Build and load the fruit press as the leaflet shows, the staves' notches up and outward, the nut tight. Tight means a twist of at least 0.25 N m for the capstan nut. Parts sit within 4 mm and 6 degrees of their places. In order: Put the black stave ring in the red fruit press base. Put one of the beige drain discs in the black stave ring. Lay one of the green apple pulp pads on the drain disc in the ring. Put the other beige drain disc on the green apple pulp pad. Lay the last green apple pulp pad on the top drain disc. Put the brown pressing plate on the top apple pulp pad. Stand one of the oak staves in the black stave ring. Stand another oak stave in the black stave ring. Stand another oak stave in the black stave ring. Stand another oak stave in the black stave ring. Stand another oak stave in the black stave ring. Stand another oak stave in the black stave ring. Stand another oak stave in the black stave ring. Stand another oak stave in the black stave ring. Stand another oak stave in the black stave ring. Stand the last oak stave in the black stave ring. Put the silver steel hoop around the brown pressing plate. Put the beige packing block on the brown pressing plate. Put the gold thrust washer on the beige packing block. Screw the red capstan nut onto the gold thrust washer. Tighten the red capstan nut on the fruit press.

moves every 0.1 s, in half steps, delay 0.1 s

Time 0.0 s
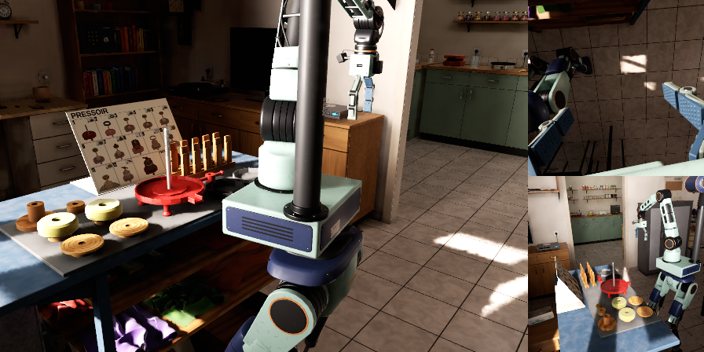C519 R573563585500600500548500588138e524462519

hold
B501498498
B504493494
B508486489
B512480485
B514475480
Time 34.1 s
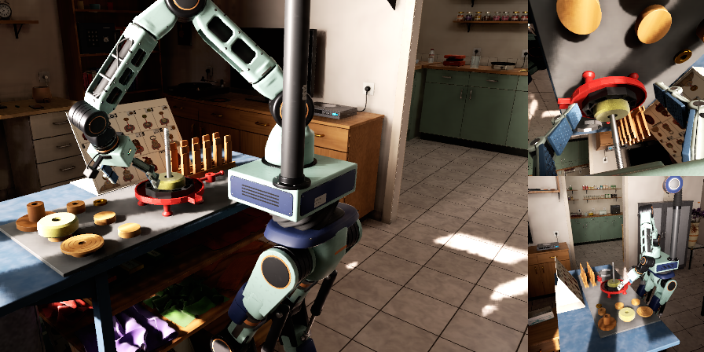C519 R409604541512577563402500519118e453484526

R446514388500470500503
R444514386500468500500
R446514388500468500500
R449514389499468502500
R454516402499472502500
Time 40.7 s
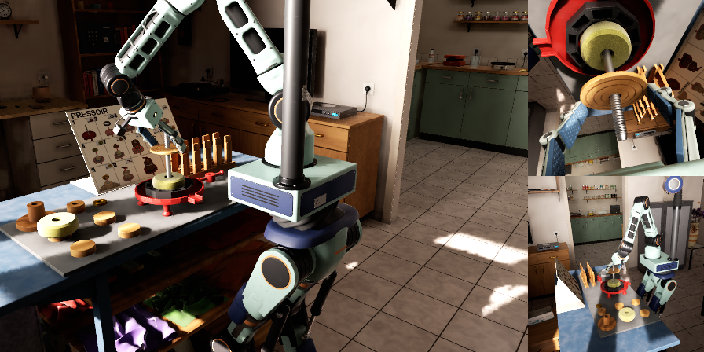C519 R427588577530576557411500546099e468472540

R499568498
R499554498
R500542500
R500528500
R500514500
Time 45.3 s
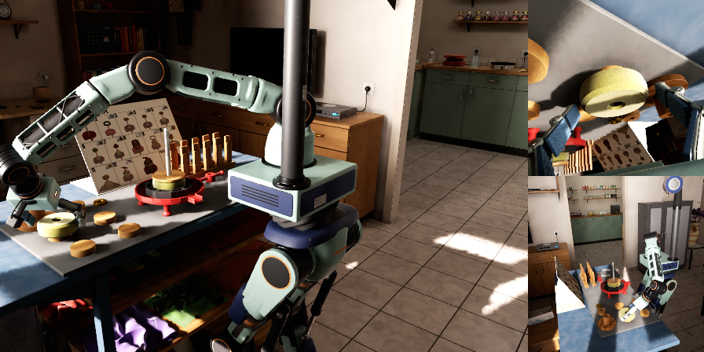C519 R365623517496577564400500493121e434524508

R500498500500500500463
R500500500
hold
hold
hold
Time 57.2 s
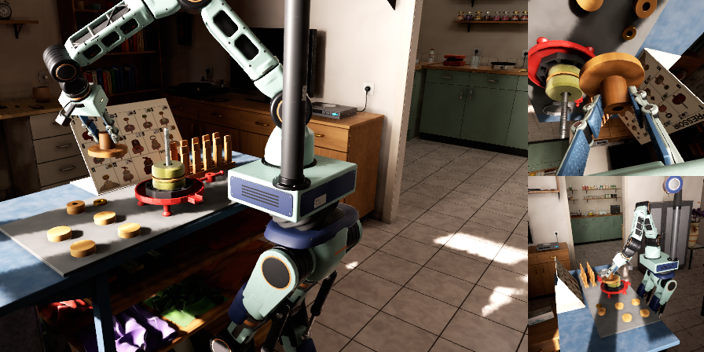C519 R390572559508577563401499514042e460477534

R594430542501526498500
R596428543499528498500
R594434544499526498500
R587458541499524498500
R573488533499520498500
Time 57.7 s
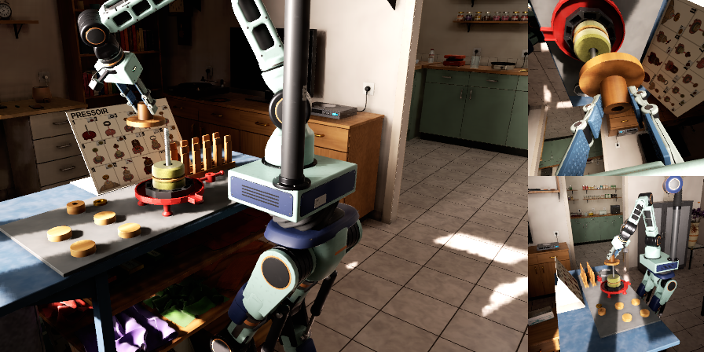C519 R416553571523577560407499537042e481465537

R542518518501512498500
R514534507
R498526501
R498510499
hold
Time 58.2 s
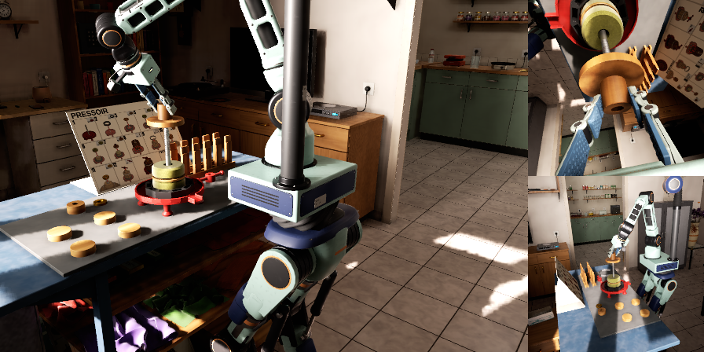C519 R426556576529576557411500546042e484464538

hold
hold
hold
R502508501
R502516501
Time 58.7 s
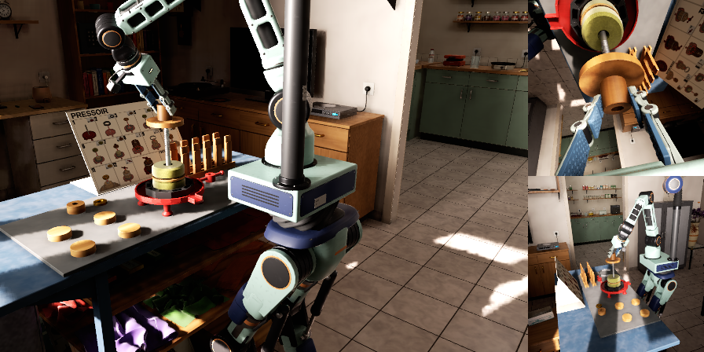C519 R426557576529577557411500546042e484463538

R501522502
R500522500
R500524500
R500526500
R500540500
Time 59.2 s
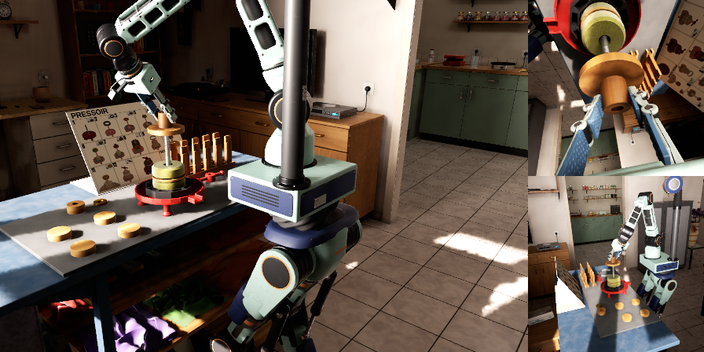C519 R426563576529577557411500546042e482464538

R500556500
R500570500
R500578500
R500568500
R499552498
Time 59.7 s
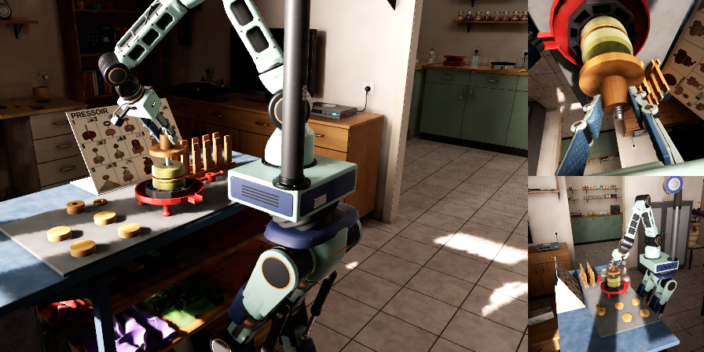C519 R426581576530576558411500546042e473469539

R499538498
R500528500
R500514500
hold
R499502498
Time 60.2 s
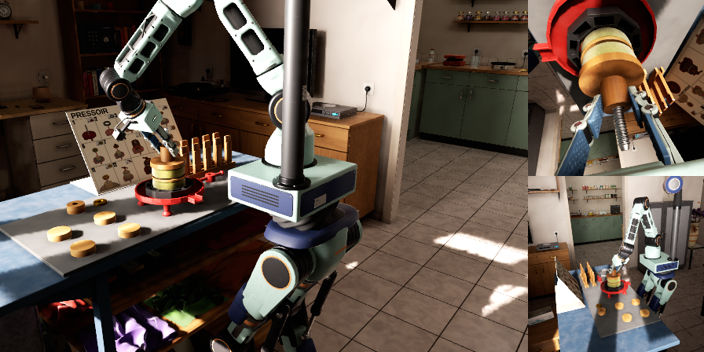C519 R426588576529576557411500545042e467472540

hold
R499502498500502500518
hold
hold
hold
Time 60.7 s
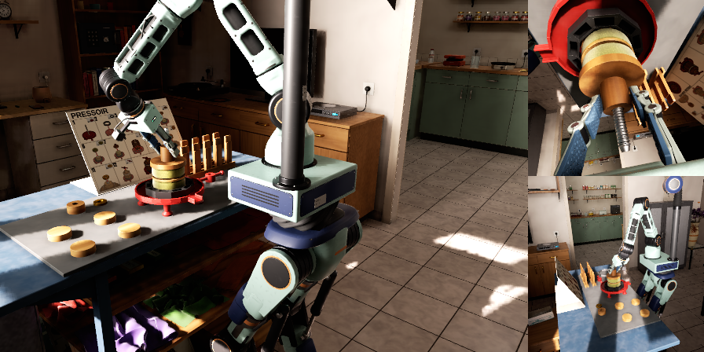C519 R426589576530576557411500546054e467473540

hold
hold
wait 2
R500480500
R500456500
R501440502
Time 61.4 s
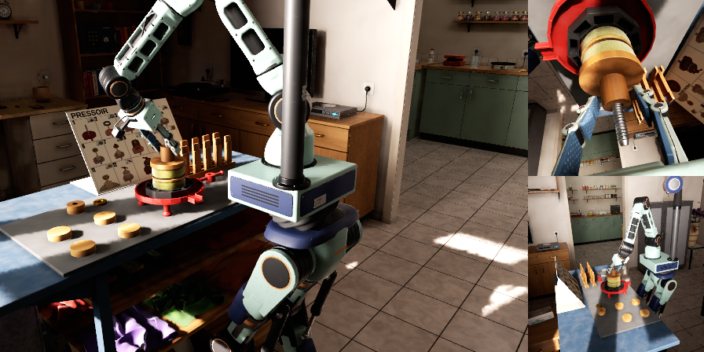C519 R426586576530576557411500546060e468472540

R504434507496500501500
R515436533487502505500
R529450565480506511462
R538486589473510515500
R536522600468510519500
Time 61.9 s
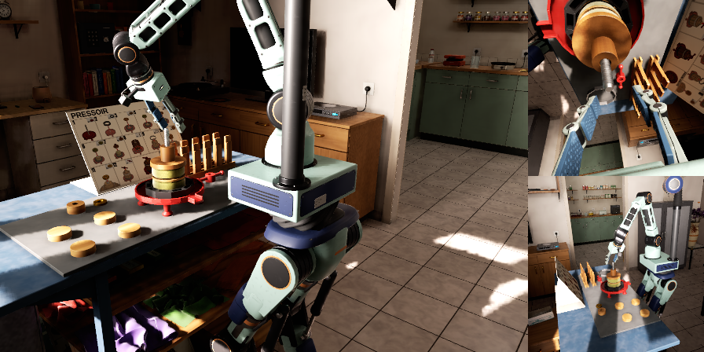C519 R431571586526584547413500548054e483464542

R525540605466510521500
R513542606466510521500
R494540605468510521500
R481540608469510523500
R475540602473510522500
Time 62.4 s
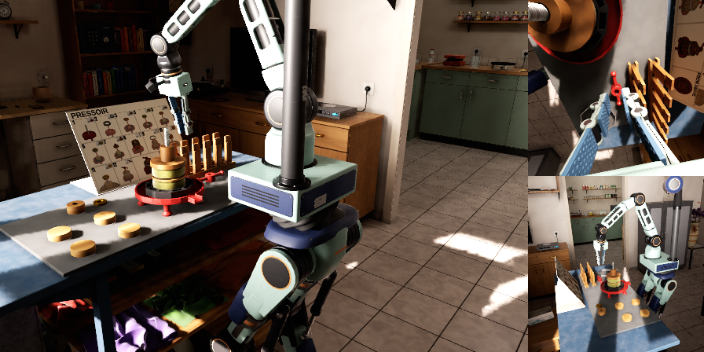C519 R434581614512598515418501557022e487465557

R476540589476508521500
R483540552485504514500
R492536519
R496522501
hold
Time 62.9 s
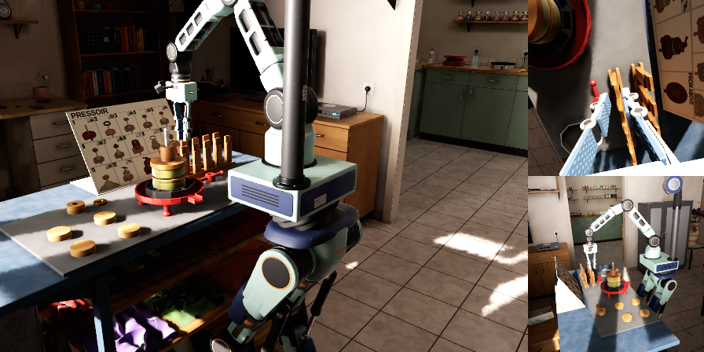C519 R430591630500600499421500562022e483476577

hold
hold
hold
hold
R500516500500504500500
R500534500500506500500
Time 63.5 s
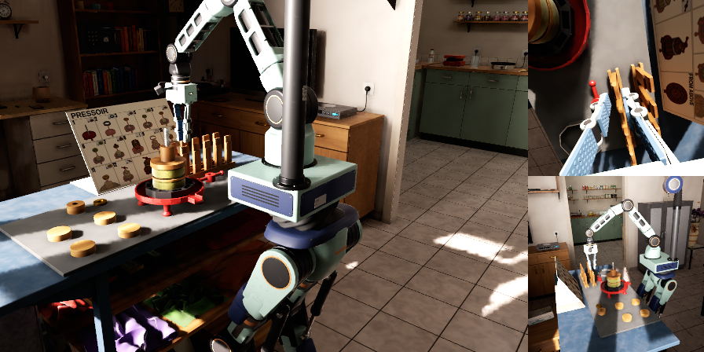C519 R430592630500600500421500561022e483476577

R498540501500504500500
R500538500500502500500
R500532500
R500524500
R500512500
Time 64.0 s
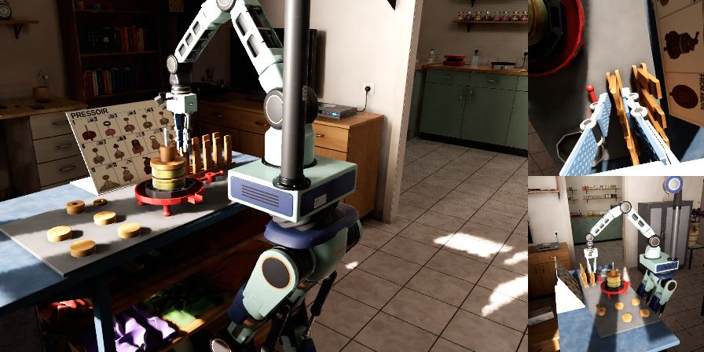C519 R429601630500600500423500564022e480479580

hold
hold
R500500500500500500478
hold
hold
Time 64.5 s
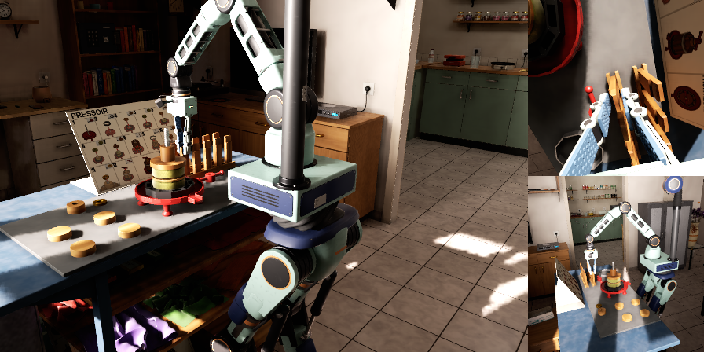C519 R429603630500600500423500564018e480480580

hold
hold
hold
hold
hold
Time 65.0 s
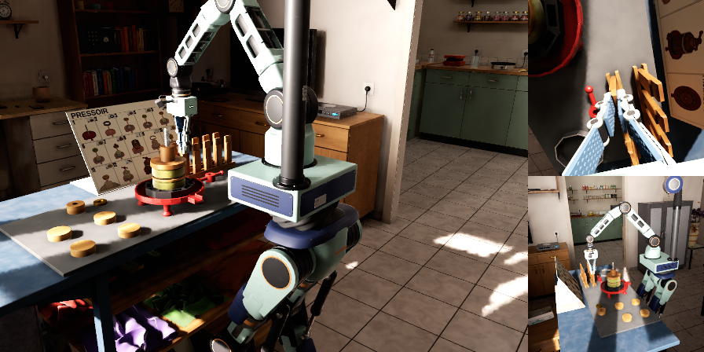C519 R429603630500600500423500564007e480480581

R500478500
R499456498500504500500
R495448489500520500500
R490454476500538500500
R485466465500560500500
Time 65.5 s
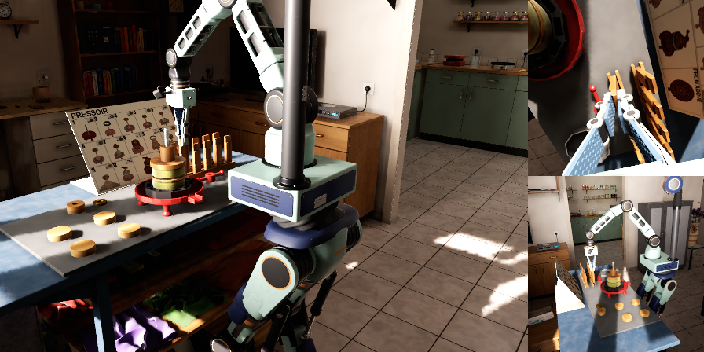C519 R429594628500600500430500572007e481477577

R483478457498576501500
R480484454498582501500
R478484454500582500500
R479484452500584500500
R479484452498584501500
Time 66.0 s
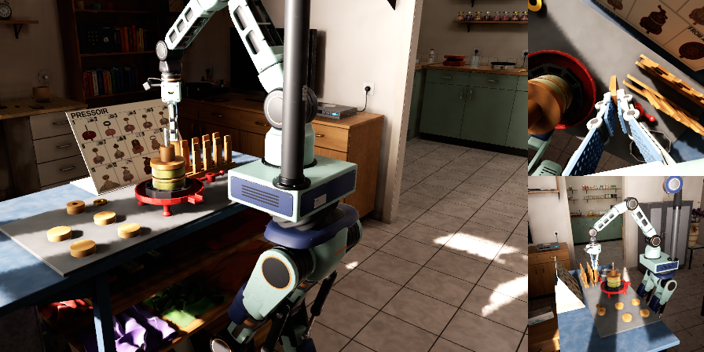C519 R424588616500600501495499600007e479472567

R480486454498582501500
R480486456498582501500
R480484454498582501500
R479484452500582500500
R479484452499582498500
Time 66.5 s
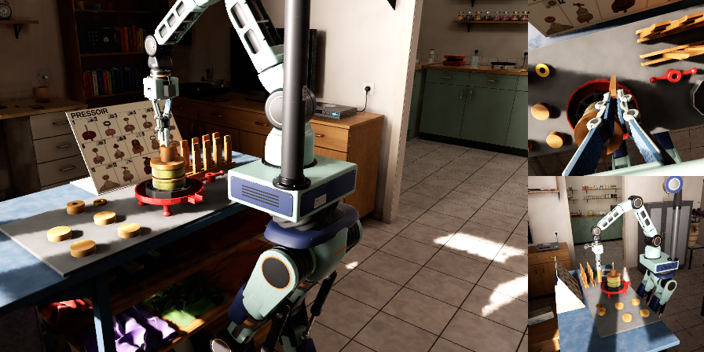C519 R418584603500600500568500574007e477470556

R480484454498584501500
R480486454498584501500
R482486453500582500500
R480484454500584500500
R480486456500578500500e493498465
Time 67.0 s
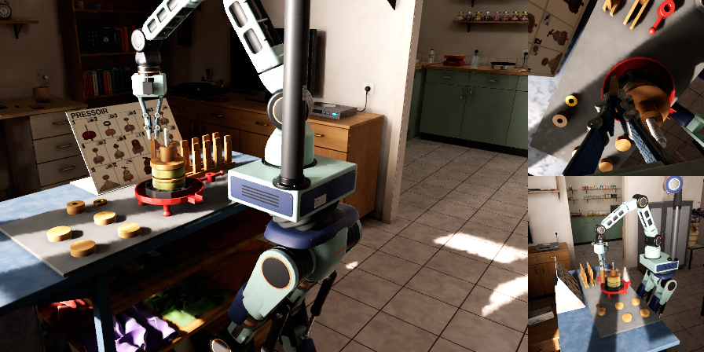C519 R412580591500600500600500504007e476468547

R485502467498560501500
R493518475498540501500
R505524486500520500500
R513522493
R512514497
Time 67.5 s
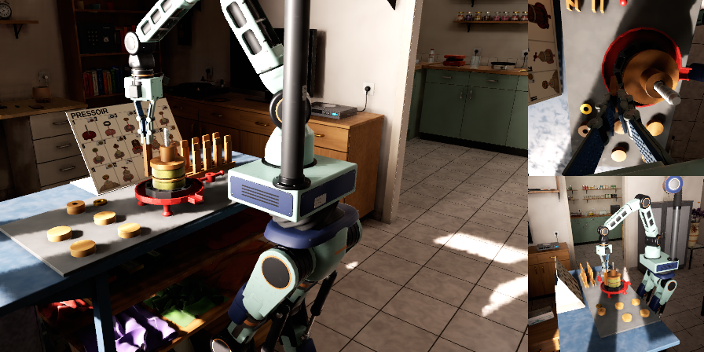C519 R411582583500600500593500463007e474468541

R504504499
hold
hold
hold
R504506501500502500500
R507512502498504501500
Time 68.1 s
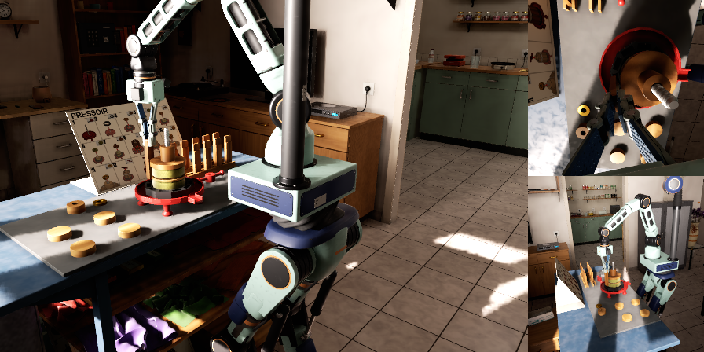C519 R412584583500600500593500464007e475468541

R506514500
R502514501
R500518500
R500522500
R500524500
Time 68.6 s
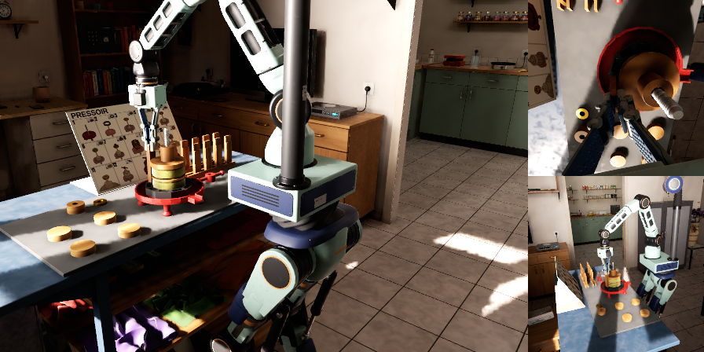C519 R413588583500600499593500462007e473469542

R500522500
R500514500
hold
hold
R500502500499500498515
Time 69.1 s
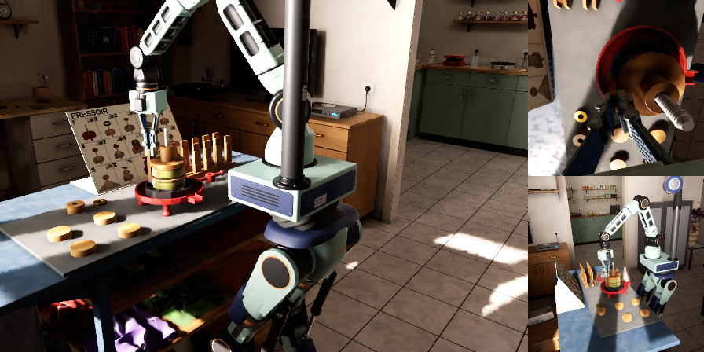C519 R413591583500600499593500462007e471470543

hold
hold
hold
hold
hold
R500478500
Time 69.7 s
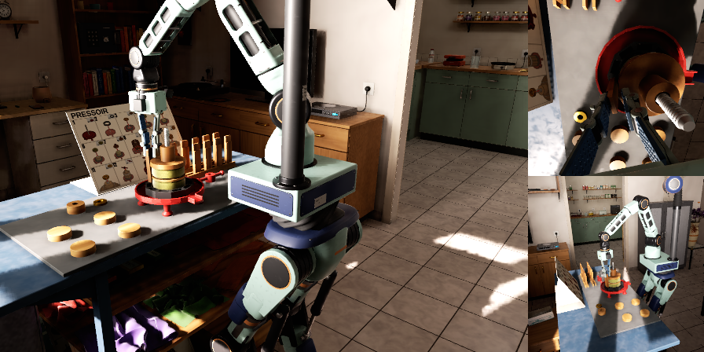C519 R413592583501600499593499462022e471470543

R501456504
R513454526501504502500
R527468555500508500500
R539488587500514500500
R548504607500516500500
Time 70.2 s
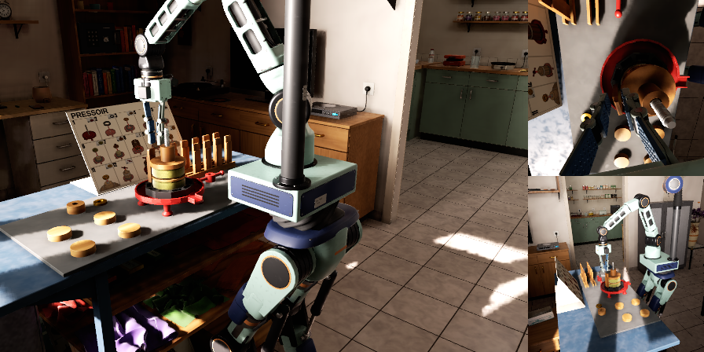C519 R417583591500600499591500458022e475468544

R552512615500516500500
R552512615502518499500
R552512615502518499500
R552512613502516499500
R550512607502516499500
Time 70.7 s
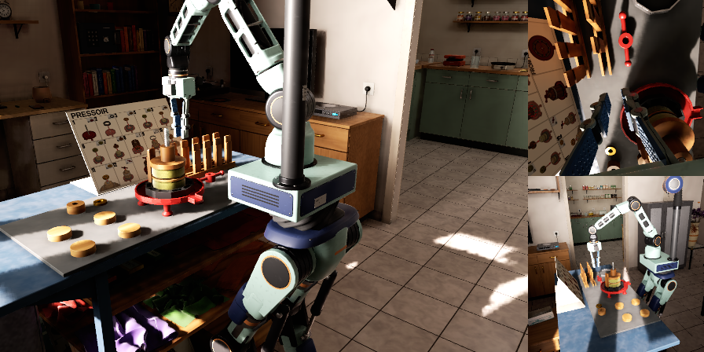C519 R431586623500600499583499444022e473472557

R546512598502516501500
R531524564502510501500
R514532529
R502524506
hold
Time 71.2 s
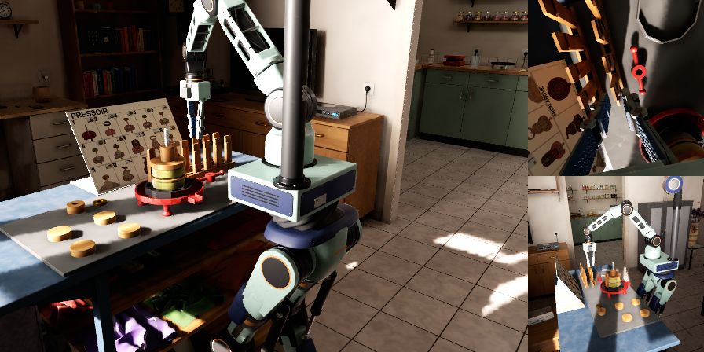C519 R440592641500600499577500436022e470479570

hold
R500498500
R498502501
R496514499500502500500
R494528500
R496536499
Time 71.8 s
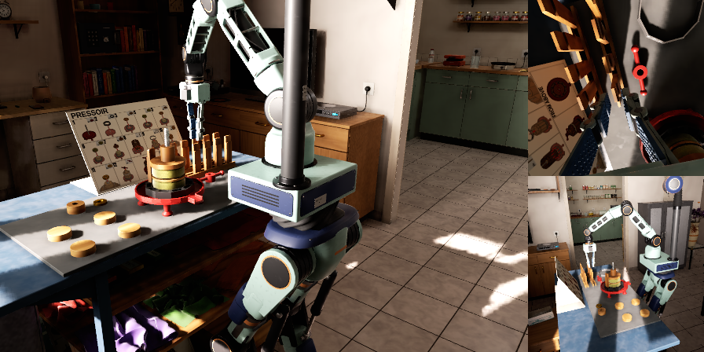C519 R439593641500600500577500436022e470480570

R498534501
R498530499
R498524501
R500514500
hold
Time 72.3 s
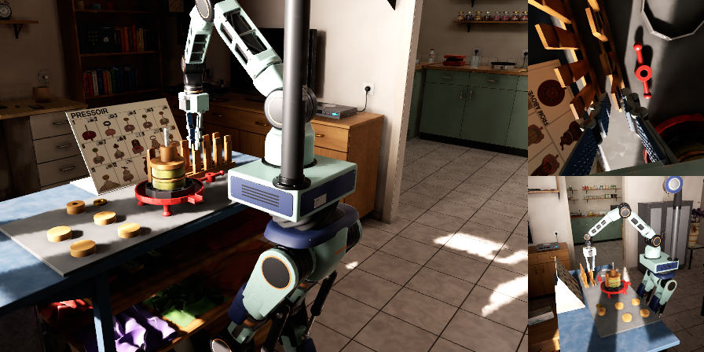C519 R438602640500600500577500436022e467483573

hold
R502500499500500500478
hold
hold
hold
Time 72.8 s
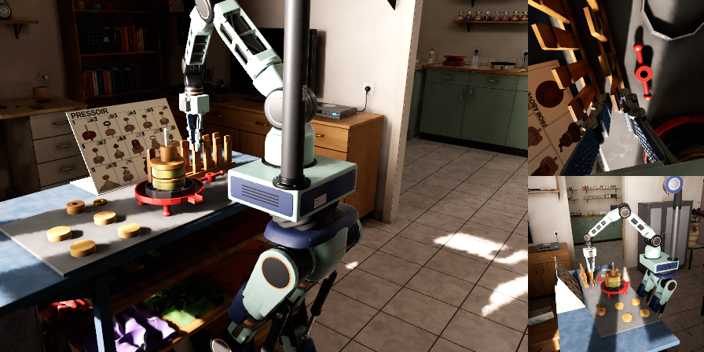C519 R439603640500600500577500436013e467484573

hold
hold
hold
hold
R500476500
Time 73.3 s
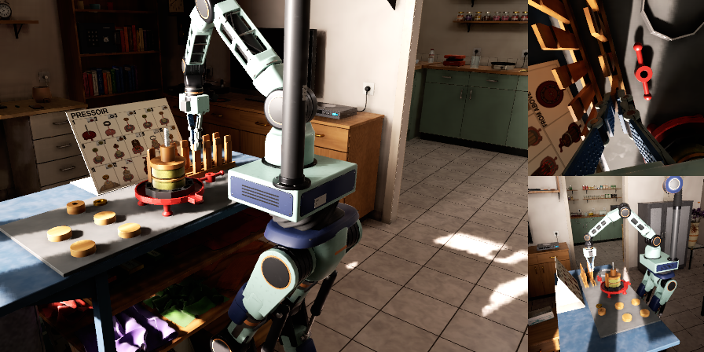C519 R439603640500600500577500436007e467484573

R498454499500498500500
R495448489500482500500
R488456476499460498500
R482466463499440498500
R480478454500424500500
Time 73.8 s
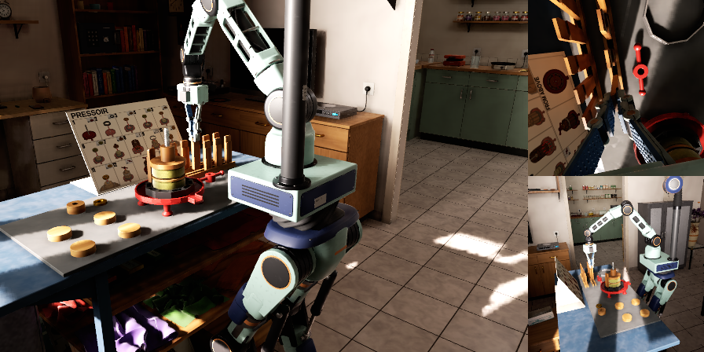C519 R437593638500600500585500448007e470479569

R479486452500418500500
R477486452499418498500
R477486452498420499500
R477486452498418501500
R477484452500416500500
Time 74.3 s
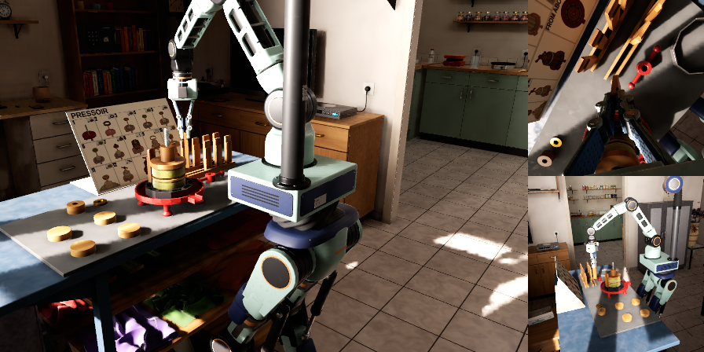C519 R431588625500600500598500521007e476473564

R477484452500418500500
R477486450498418499500
R479486452498418499500
R479486452500416500500
R477484452500418500500e510490481
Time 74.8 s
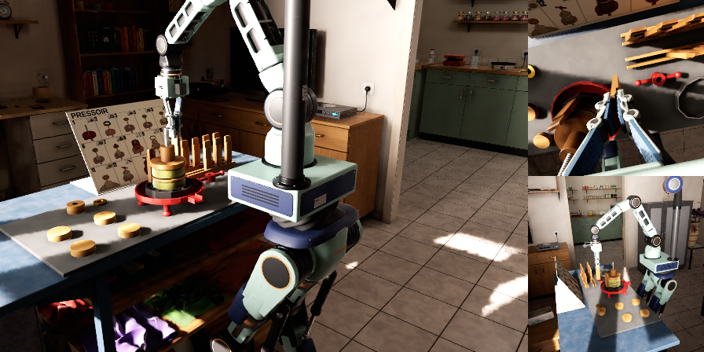C519 R425584612500600500553500585007e481469561

R477484452500418500500
R475486451500418500500
R477486452500416500500
R480488454498422501500
R486502462498440501500
